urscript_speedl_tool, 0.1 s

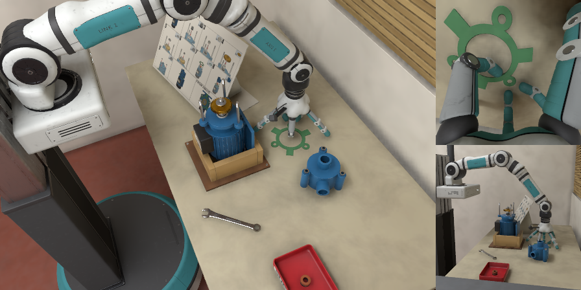R 163 969 830, 0 100 0, 15 0 99, 41, tips 0 -29 133, 113 -37 129, 17 23 133, -17 23 133, -113 -36 129. Base. Camera 973, -6 78 62, 100 8 0

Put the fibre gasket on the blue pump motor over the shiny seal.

speedl(in_tool([0.006, 0.004, 0.014, 0.00, 0.00, 0.00]), a=5)
rq_move(188)
set_thumb([0.000, 0.000, 0.000])
set_index([0.000, 0.000, 0.000])
set_middle([0.000, 0.000, 0.000])
set_ring([0.000, 0.000, 0.000])
set_little([0.000, 0.000, 0.000])
set_base([0.000, 0.000, 0.00])
